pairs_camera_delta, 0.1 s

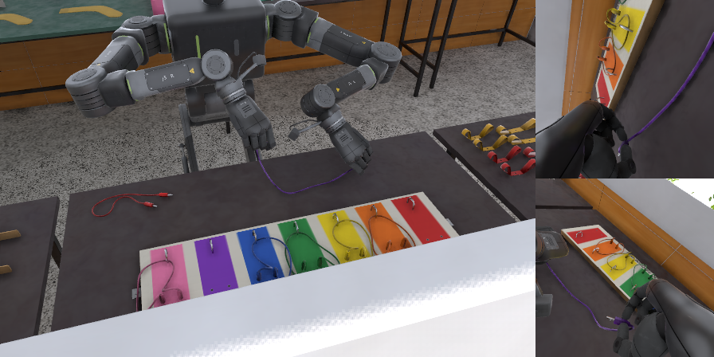R -12 -77 1021, 16 68 71, 57 52 -63, 0, tips 18 34 106, 19 55 108, 7 44 66, -10 41 59, -21 40 54. L 253 -27 1136, 53 53 66, -30 -62 73, 0, tips 18 -34 106, 19 -56 108, 6 -44 67, -10 -41 60, -21 -40 55. Base. Camera 748, -1 -76 -65

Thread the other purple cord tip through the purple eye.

R: position x=+0 y=+0 z=+0 thumb thumb_x=+0 thumb_y=+2 thumb_z=-1 index index_x=+0 index_y=-3 index_z=-2 middle middle_x=+0 middle_y=+0 middle_z=+0 ring ring_x=+0 ring_y=+0 ring_z=+0 little little_x=+0 little_y=+0 little_z=+0 | L: position x=+0 y=-19 z=-17 rotation rx=+0.0 ry=+0.0 rz=-0.1 grip=-1 thumb thumb_x=+0 thumb_y=-2 thumb_z=-1 index index_x=+0 index_y=+3 index_z=-1 middle middle_x=+0 middle_y=+0 middle_z=+0 ring ring_x=+0 ring_y=+0 ring_z=+0 little little_x=+0 little_y=+0 little_z=+0 | base forward=+0 left=+0 turn_left=+0.0
